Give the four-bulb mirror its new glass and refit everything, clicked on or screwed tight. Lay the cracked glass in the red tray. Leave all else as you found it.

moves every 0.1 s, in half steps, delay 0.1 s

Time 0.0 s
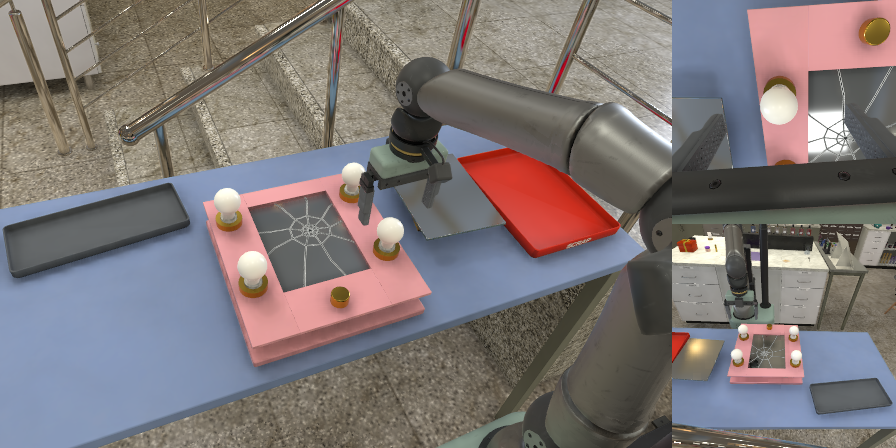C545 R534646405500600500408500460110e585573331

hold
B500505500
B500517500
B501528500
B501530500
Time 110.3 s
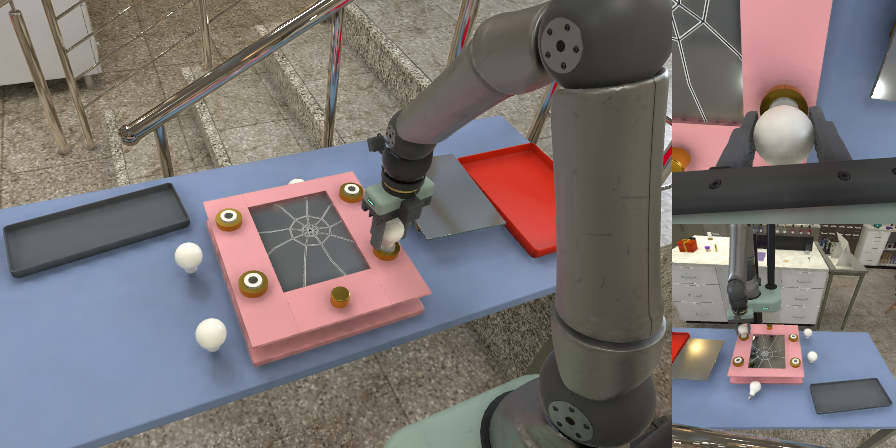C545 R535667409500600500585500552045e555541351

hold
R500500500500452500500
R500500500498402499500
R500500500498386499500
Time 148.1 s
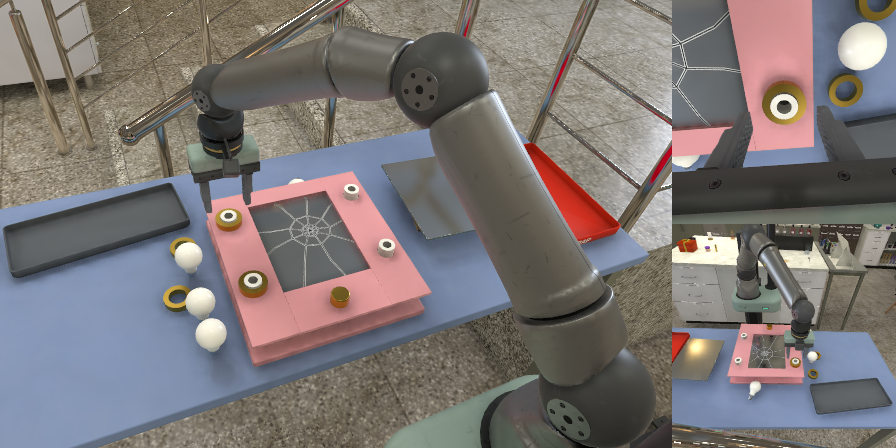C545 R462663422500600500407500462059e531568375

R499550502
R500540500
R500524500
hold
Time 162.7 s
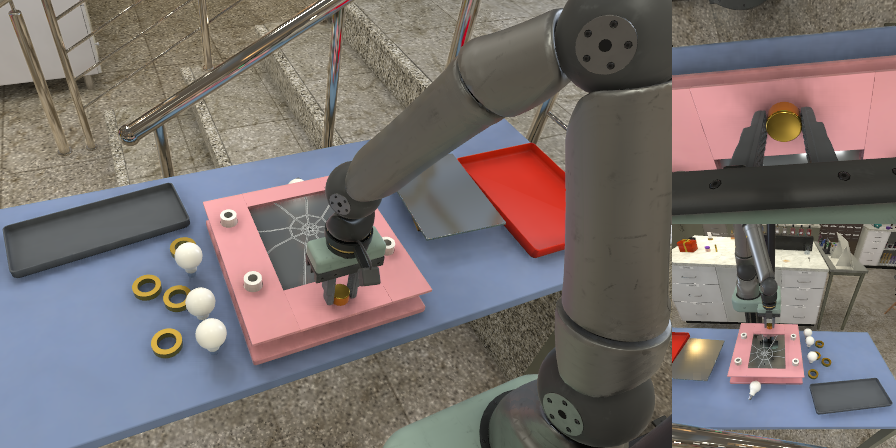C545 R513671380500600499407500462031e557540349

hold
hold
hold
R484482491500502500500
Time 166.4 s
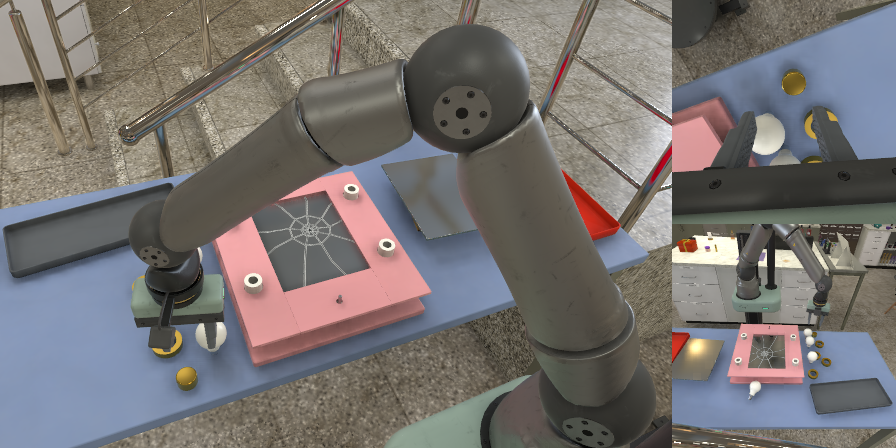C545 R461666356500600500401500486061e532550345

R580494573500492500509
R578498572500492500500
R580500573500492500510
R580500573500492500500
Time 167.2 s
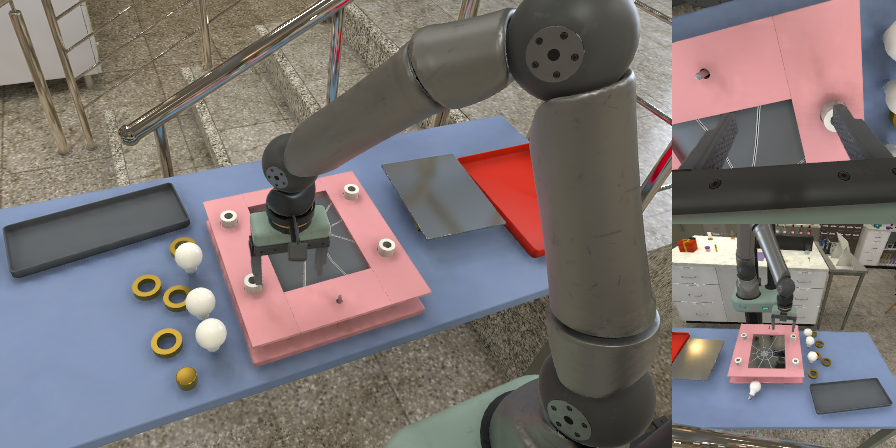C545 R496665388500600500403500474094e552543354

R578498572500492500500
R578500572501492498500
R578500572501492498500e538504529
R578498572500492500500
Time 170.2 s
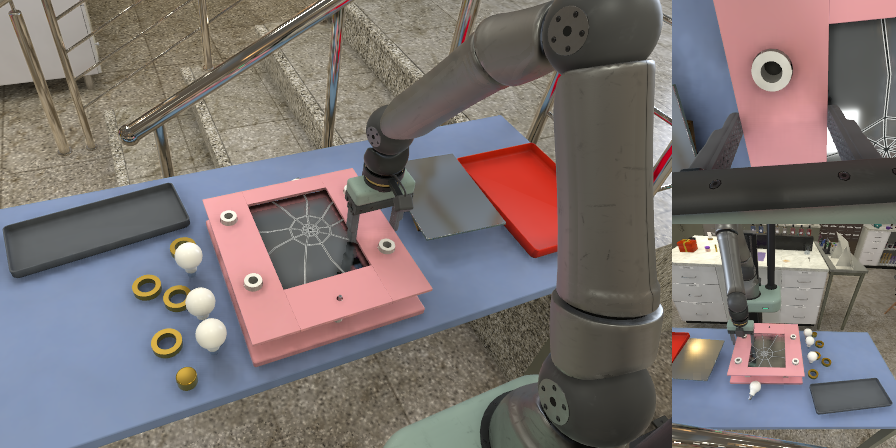C545 R529672419501600500407501463077e564547367

R497462501
R498468499
R500482500
R500494500
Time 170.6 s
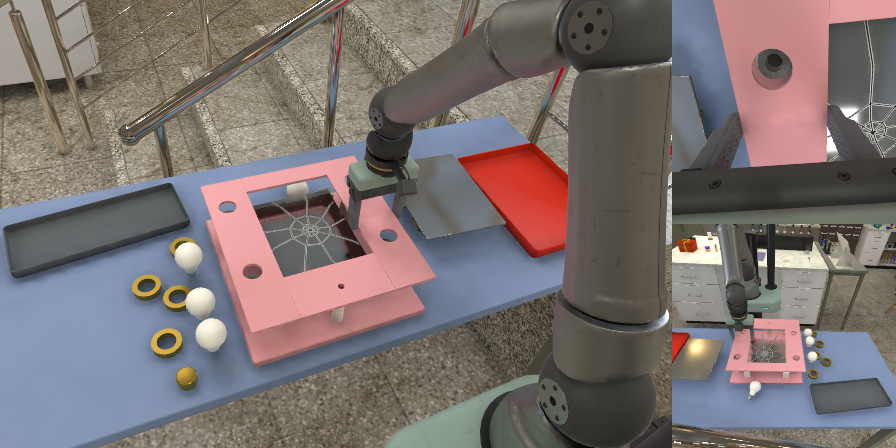C545 R529665419501600500407501463077e566545364

hold
hold
R473500486
R446500473
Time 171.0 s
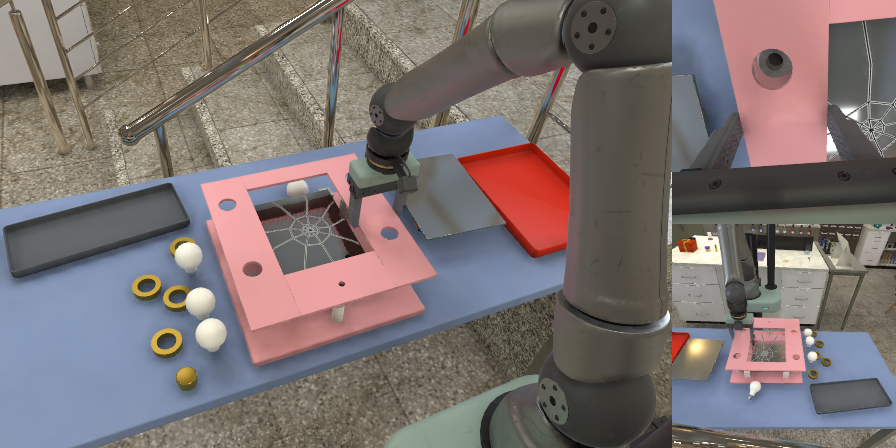C545 R529664419501600500407501463077e565545363

R429498463499498502500
R422498458
R418500458499496502500
R416500458499496502500
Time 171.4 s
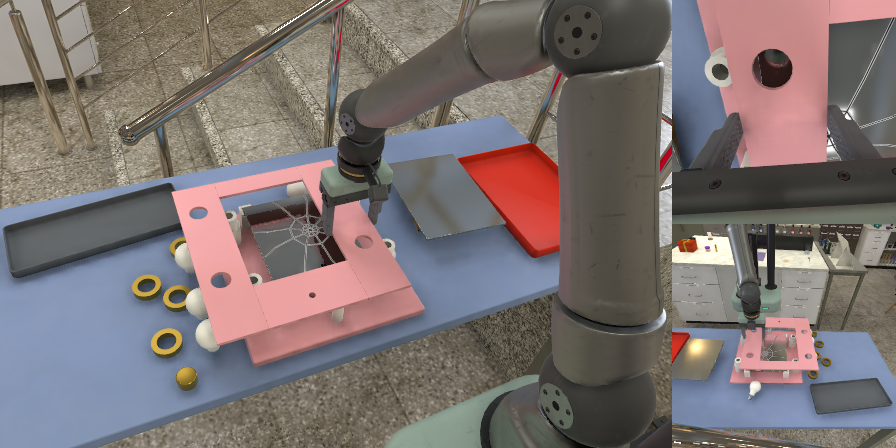C545 R515664412501600500407501462077e560545362

R416500458498496504500
R417498456
R416498458499496502500
R416500458
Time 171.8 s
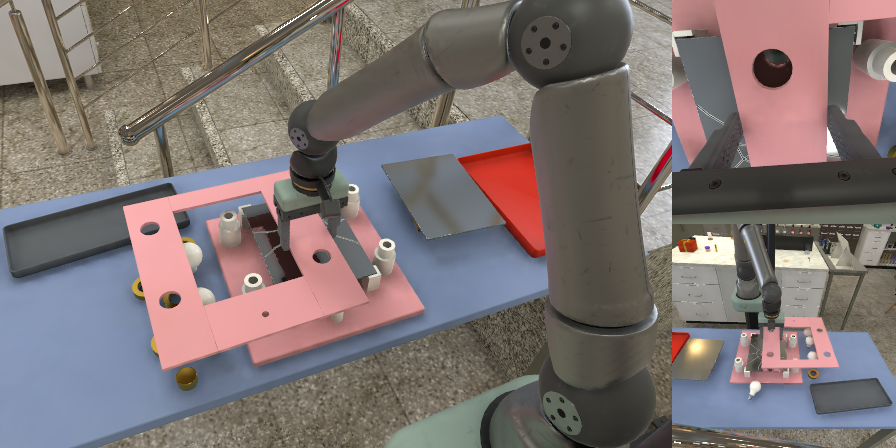C545 R497664403500600500408500460077e551547361

R416500458499496502500
R417500456
R417498456
R418500458499496502500
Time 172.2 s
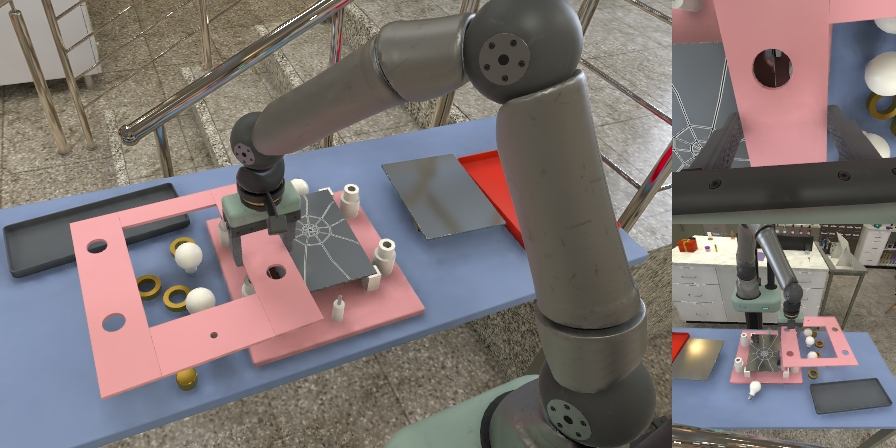C545 R476664392501600500409501458077e539551359

R416500458e454526500
R416500458499496502500e455528498
R416498458e453530493
R416498458500496504500e452530490
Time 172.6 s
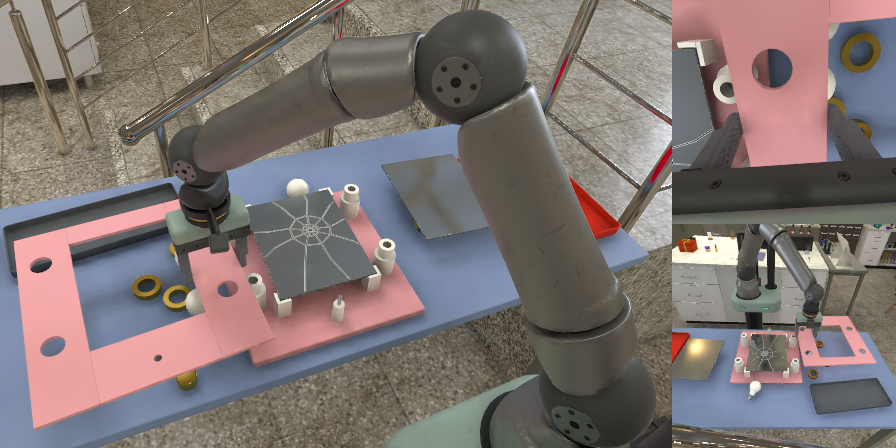C545 R460664384501600500410501456077e531556359

R416500458e450532490
R417500456499496502500e446538488
R417500456e445542485
R418500458e446546484
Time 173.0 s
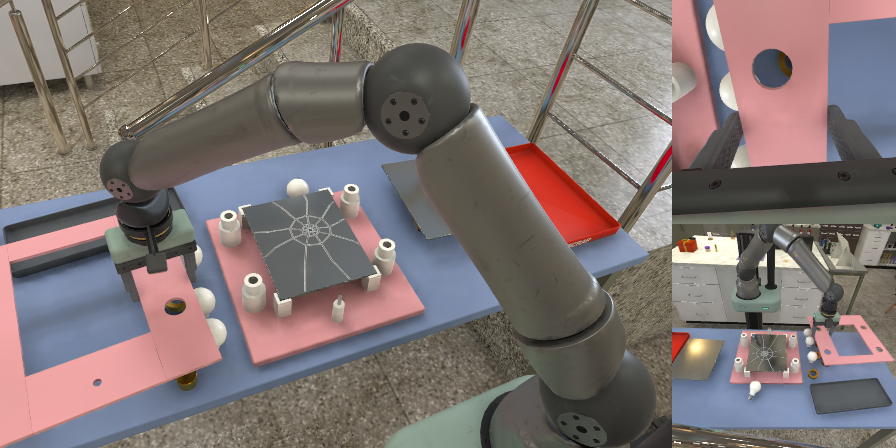C545 R442664374501600500411501454077e519564356

R420510459498498504500e446552484
R425524461498496504500e445558485
R448544474e456550490
R475556487e470540500
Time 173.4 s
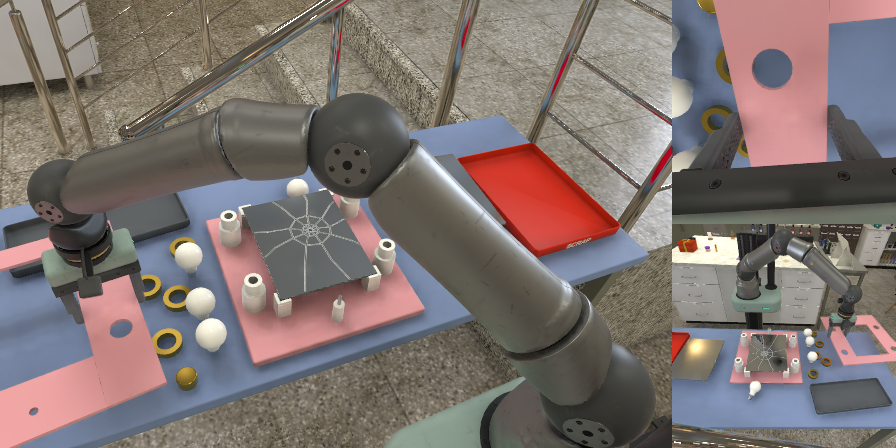C545 R424667365501600500412501452077e507576352

R493558497e480530507
R498552499e486524507
R500550500e486522503
R500550500e488522503
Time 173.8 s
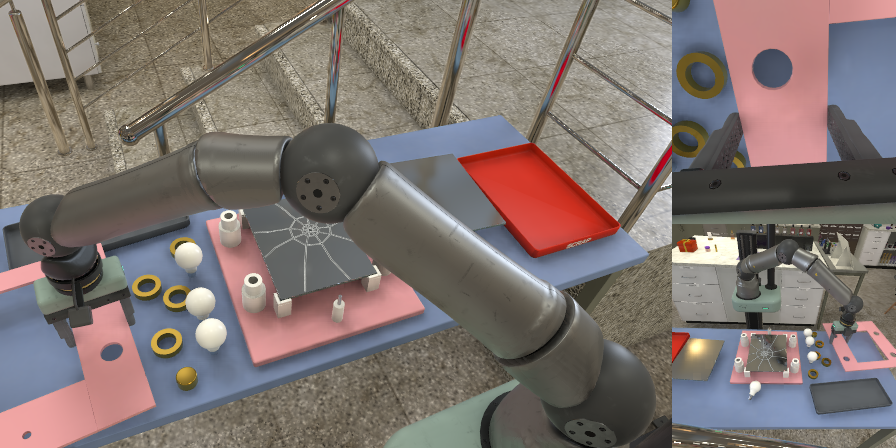C545 R421680364500600500412500452077e502583352

R500546500e488524508
R500540500e491522507
R500522500e494512504
R500506500500500500517e497504501
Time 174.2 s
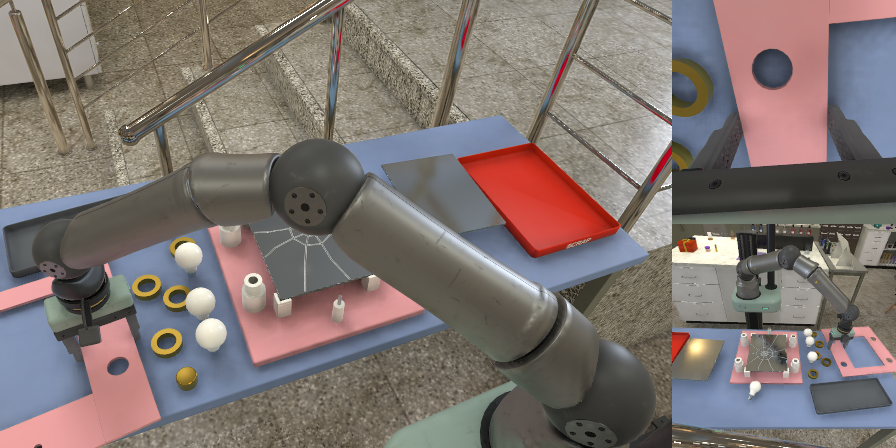C545 R421690364500600500412500452077e499588353

Re497504501
hold
hold
hold
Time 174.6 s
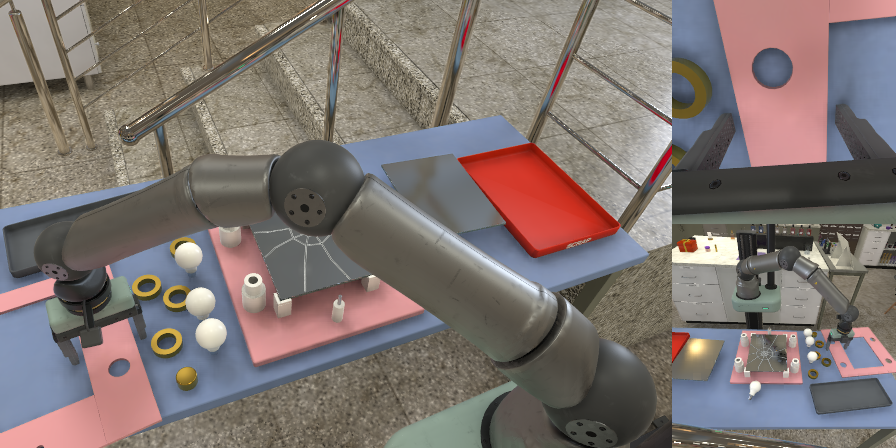C545 R421690364500600500412500452093e500589353

hold
hold
R501480498
R501454498
R500436500
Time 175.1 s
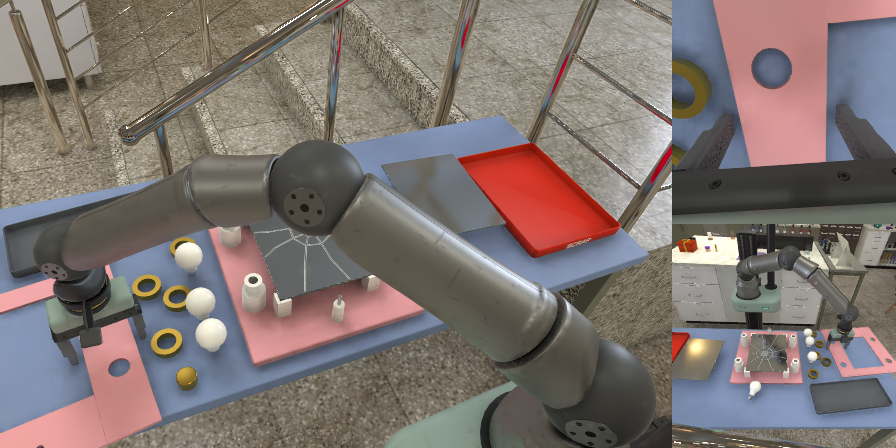C545 R421687364500600500412500452094e501586352

R500432500
R500430500
R506426502503498497496
R523420508511492494500
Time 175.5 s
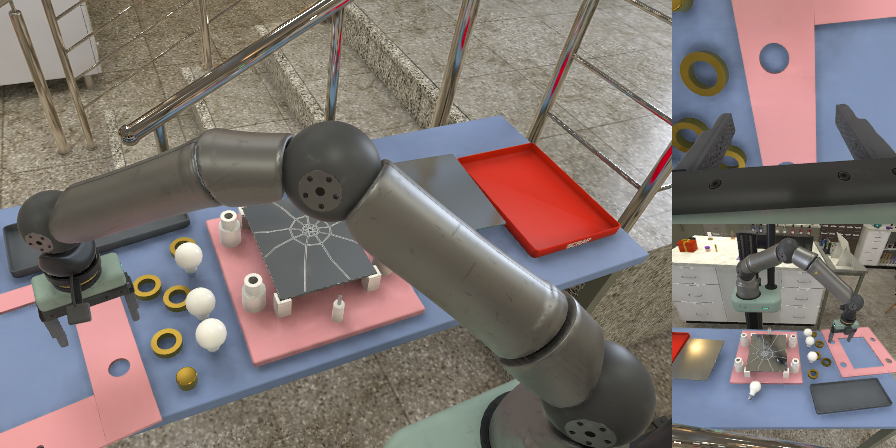C545 R421672364500600500412500452094e504579351

R545418513517486490495
R574436521523484488500
R595462527525482487494
R607480530526480485500
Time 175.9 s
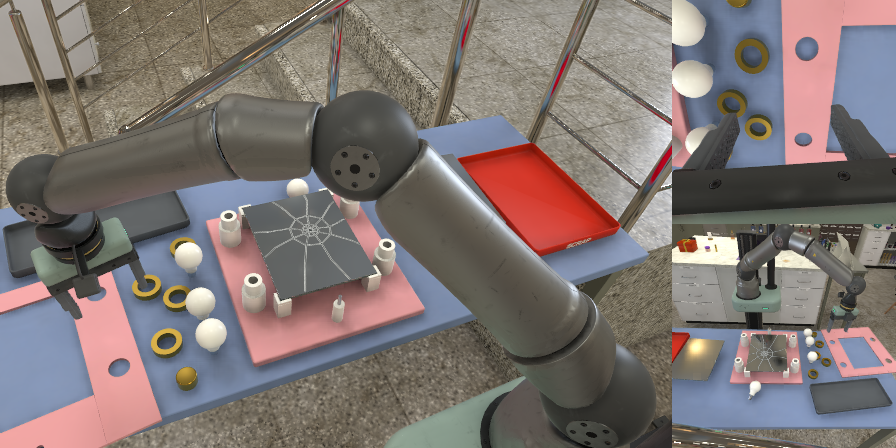C545 R430658367506599512417512445085e511568347

R607488528528480486497e557440479
R607494528528480486500e556446476
R607494528526480485500
R606492528526482485500
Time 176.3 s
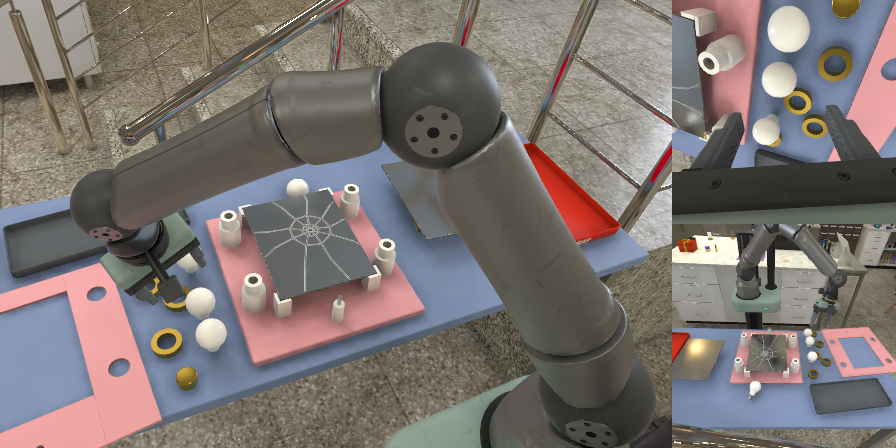C545 R457655374513592536430534437076e527551339

R599492527525482487500
R579494523520484489500
R555496515515488491500
R527498507509494495500
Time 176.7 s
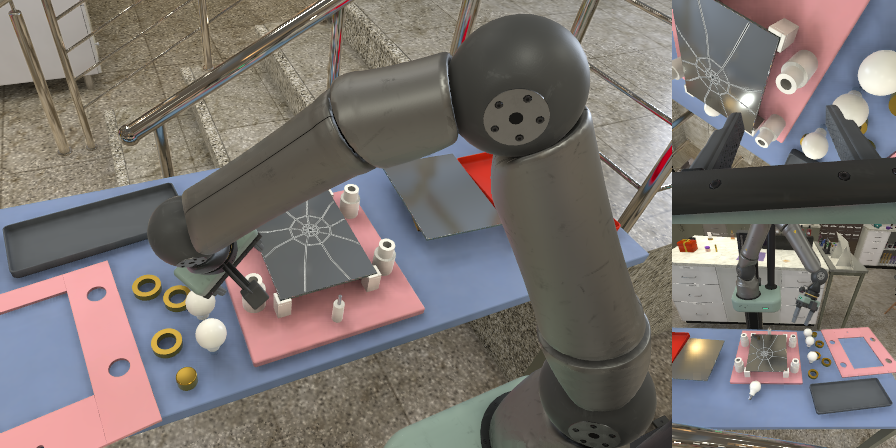C545 R476653379515584553442550436076e535545334

hold
hold
hold
hold
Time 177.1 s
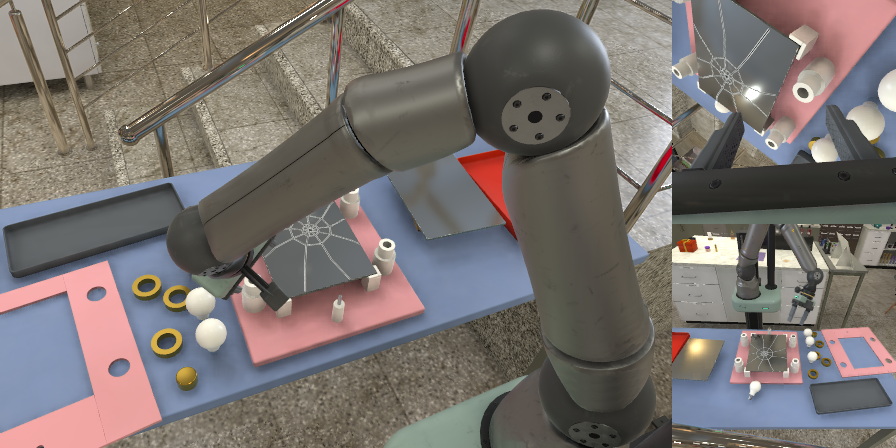C545 R478653380515582555444553436076e536544334

hold
R500498500
Re504508500
Re510514498
Re510516496
Re510516496
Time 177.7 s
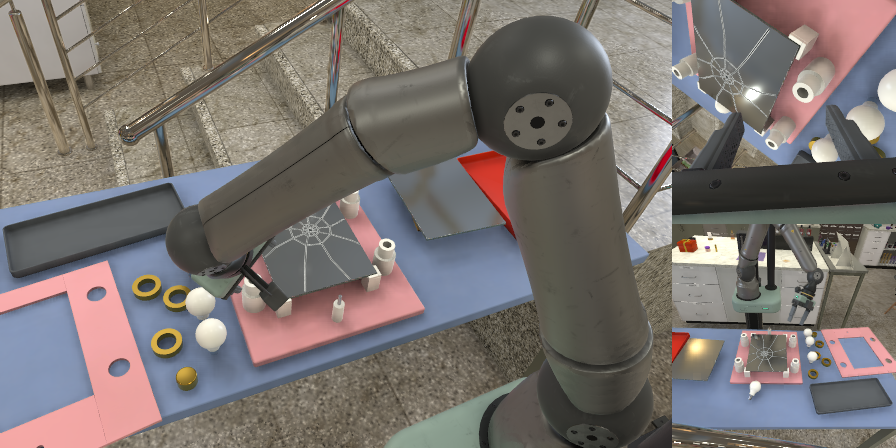C545 R478653380515582555444553436076e537546334

Re512518497
Re515522496
Re517524496
Re518528494
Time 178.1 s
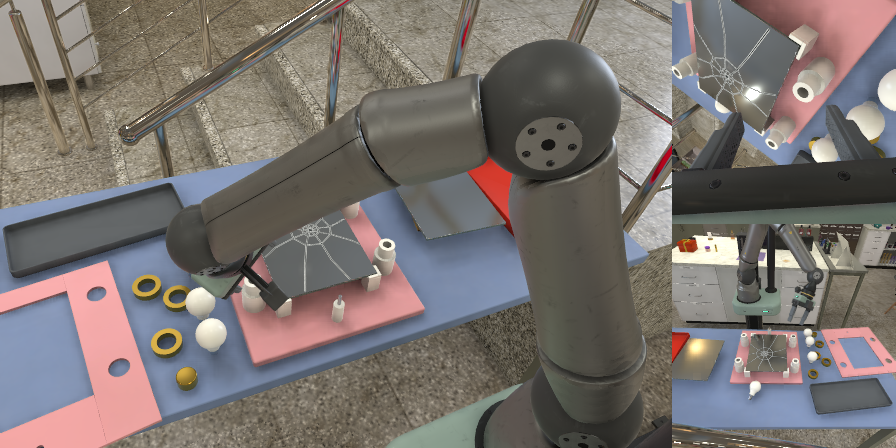C545 R478653380515582555444553436076e541551333

Re518530494
R500498500e518532494
Re518532494
Re516532494
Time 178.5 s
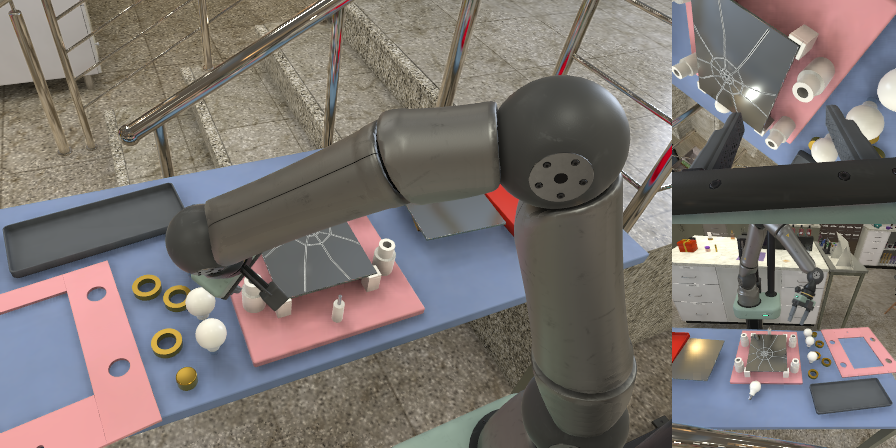C545 R478653380515582555444553436076e545558331

Re516532494
Re516534494
Re515536496
Re513536495
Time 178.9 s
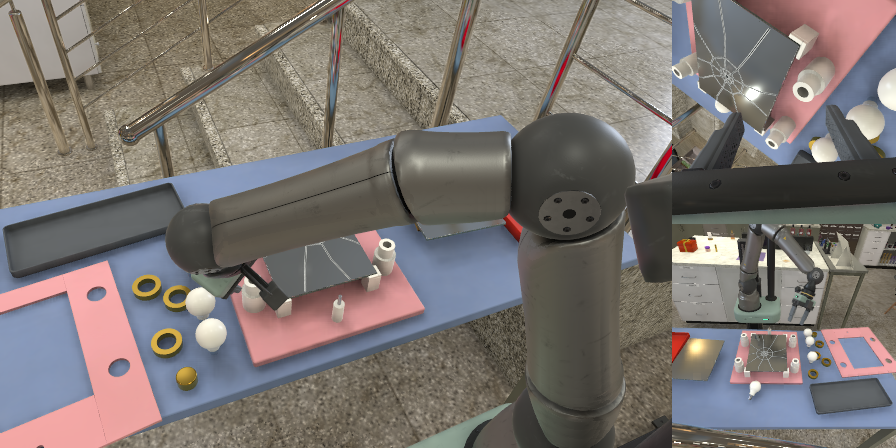C545 R478653380515582555444553436076e549565330

Re513536495
Re513536495
Re510536496
R500500500e510536496
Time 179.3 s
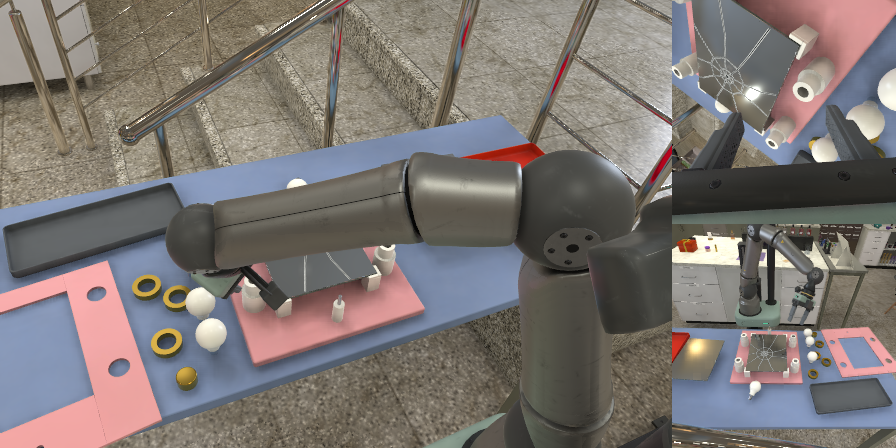C545 R478653380515582555444553436076e551571329

Re510536496
Re510536496
Re508538497
Re508538497
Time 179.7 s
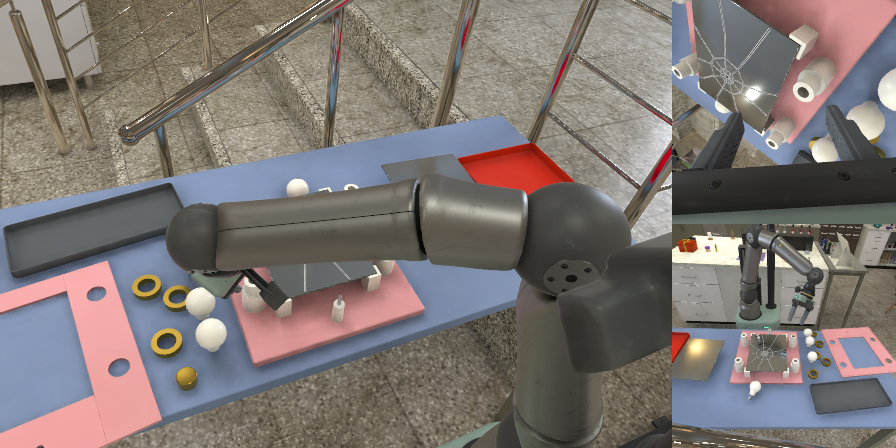C545 R478653380515582555444553436076e555581328

Re505534498
R500502500e503526499
Re501520498
Re501516498
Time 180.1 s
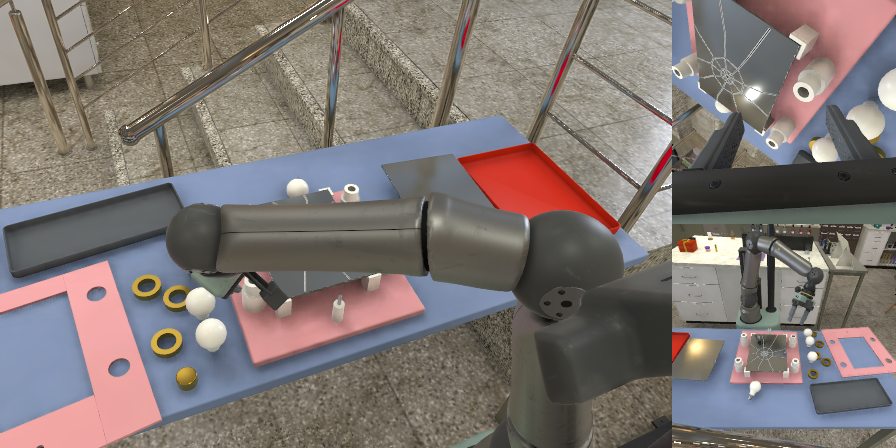C545 R478653380515582555444553436076e556586327

hold
Re500508500
hold
hold
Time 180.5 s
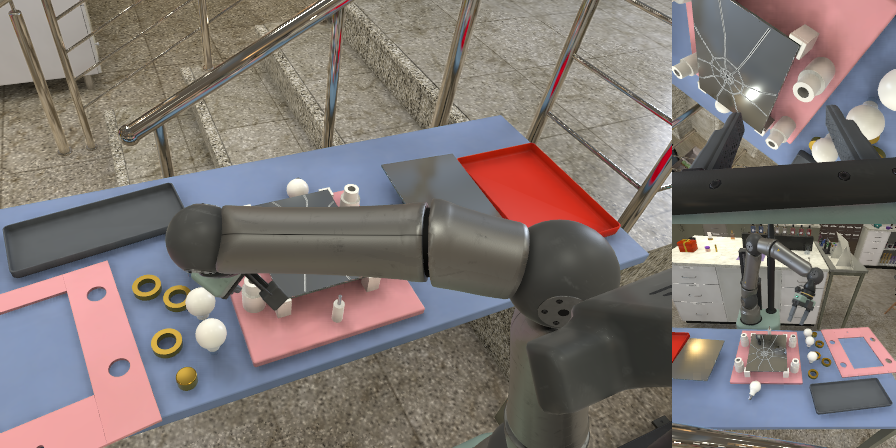C545 R478653380515582555444553436076e556588327

hold
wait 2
R500500500
Re500508500
hold
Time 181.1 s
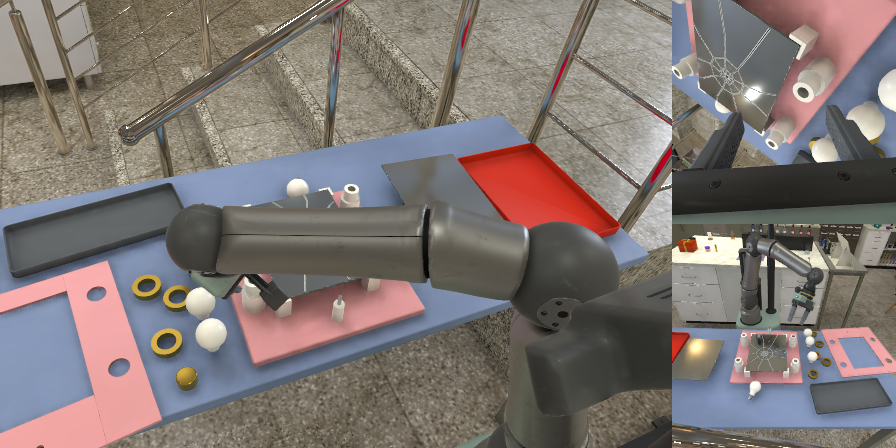C545 R478653380515582555444553436076e556588327

Re500516500
Re501520498
Re501524498
R500498500e503526499
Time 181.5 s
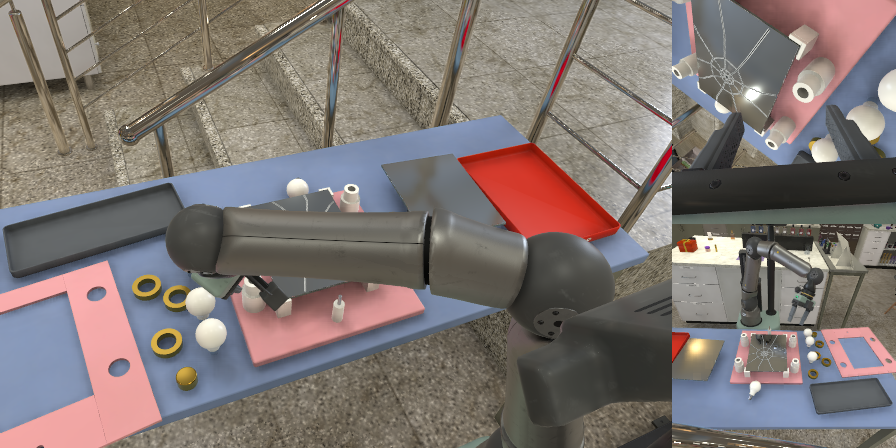C545 R478653380515582555444553436076e557593327

Re502530501
Re500532500
Re501534498
Re500538500
